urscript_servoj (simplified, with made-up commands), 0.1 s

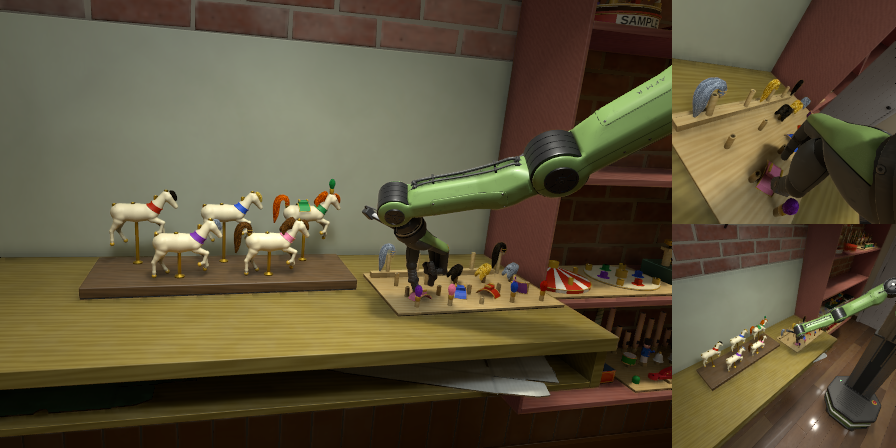R joints 32 36 34 -101 131, 354 -571 46, -8 -2 -100, -94 -34 8, 16, tips 15 25 125, 15 69 126, 7 44 74, -10 40 66. Torso joints 811. Base. Camera 817 309 412, -27 -93 -25, -96 26 7
servoj([0.5575, 0.6270, 0.5862, -1.7706, 2.2814])
rq_move(212)
set_thumb([0.015, 0.025, 0.125])
set_index([0.015, 0.069, 0.126])
set_middle([0.007, 0.044, 0.074])
set_ring([-0.010, 0.040, 0.066])
set_torso([0.811])
set_base([0.000, 0.000, 0.0000])

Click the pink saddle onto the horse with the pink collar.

servoj([0.5687, 0.6171, 0.5323, -1.7109, 2.2940])
rq_move(233)
set_thumb([0.015, 0.031, 0.125])
set_index([0.015, 0.062, 0.126])
set_middle([0.007, 0.043, 0.074])
